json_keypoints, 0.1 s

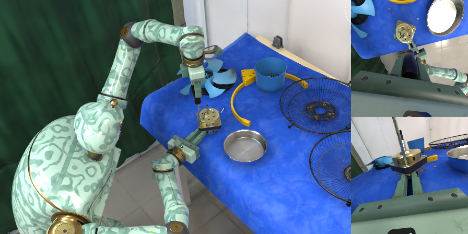R 523 288 22, 53 85 0, 85 -53 0, 13. L 529 292 228, -1 0 -100, 30 -96 0, 29. Camera 741 -851 1253, -18 69 -70, 98 14 -12
{"right": {"points": [459.0, 186.0, 22.5, 508.8, 296.4, 22.2, 536.9, 278.8, 22.2]}, "left": {"points": [529.3, 292.6, 347.7, 535.8, 268.8, 227.8, 521.3, 315.6, 227.7]}}

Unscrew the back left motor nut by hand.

{"right": {"points": [459.2, 186.0, 22.9, 509.0, 296.4, 22.8, 537.1, 278.8, 22.7]}, "left": {"points": [529.1, 291.5, 346.0, 526.2, 281.7, 226.0, 529.9, 301.3, 226.0]}}
